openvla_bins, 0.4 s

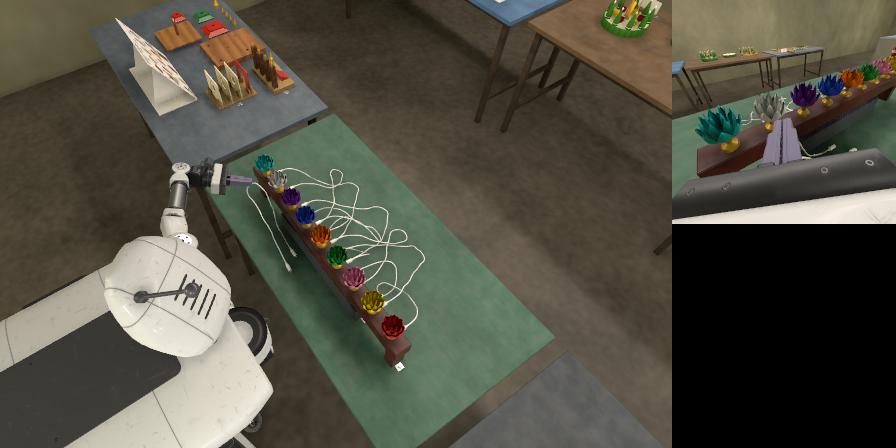R -303 -145 1587, 98 9 19, 7 70 -71, 1. Base. Camera 2248, -2 -57 -82

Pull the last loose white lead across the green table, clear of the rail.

125 103 85 126 173 102 1 128 128 128
